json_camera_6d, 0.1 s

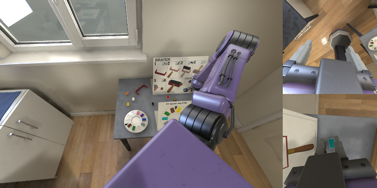R 454 3 851, 39 44 81, 30 77 -56, 25. L -510 151 260, 0 59 81, 74 -54 39, 94. Base. Head -42 54. Camera 736, 0 -59 -81
{"right": {"position": [0.454, 0.003, 0.851], "rotation": [0.872, -0.459, -0.169, 0.297, 0.772, -0.562], "gripper": 0.025}, "left": {"position": [-0.510, 0.151, 0.260], "rotation": [-0.668, -0.602, 0.437, 0.744, -0.540, 0.393], "gripper": 0.094}, "base": [0.000, 0.000, 0.000], "head": [-0.731, 0.942]}

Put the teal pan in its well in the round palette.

{"right": {"position": [0.453, 0.015, 0.864], "rotation": [0.865, -0.477, -0.155, 0.322, 0.765, -0.557], "gripper": 0.025}, "left": {"position": [-0.510, 0.151, 0.260], "rotation": [-0.667, -0.602, 0.438, 0.745, -0.540, 0.393], "gripper": 0.094}, "base": [0.000, 0.000, 0.000], "head": [-0.730, 0.942]}
